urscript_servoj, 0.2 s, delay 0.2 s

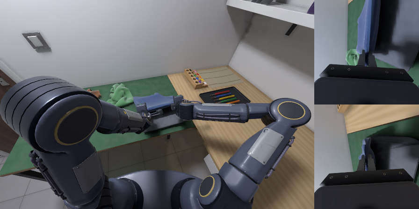R joints 35 51 67 122 -125 62 172, 539 -117 919, 78 7 -62, -60 -20 -78, 7. L joints -59 33 -33 129 -121 28 65, 479 72 920, 79 3 -61, -60 -19 -78, 8. Torso joints 449. Base. Head 0 49. Camera 51 -1 1461, 66 0 -75, 0 -100 0
servoj([0.6175, 0.8844, 1.1739, 2.1307, -2.1792, 1.0774, 3.0053]) # right
rq_move(240) # right
servoj([-1.0379, 0.5822, -0.5806, 2.2511, -2.1193, 0.4972, 1.1377]) # left
rq_move(236) # left
set_torso([0.449])
set_base([0.000, 0.000, 0.0000])
set_head([-0.0011, 0.8514])

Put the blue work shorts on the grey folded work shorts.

servoj([0.7369, 1.0694, 1.2662, 2.2566, -2.3651, 1.2438, 3.0115]) # right
servoj([-1.0270, 0.6630, -0.4801, 2.3428, -2.2280, 0.6693, 1.3509]) # left
rq_move(241) # left
set_base([0.000, 0.000, 0.0003])
set_head([-0.0026, 0.8515])
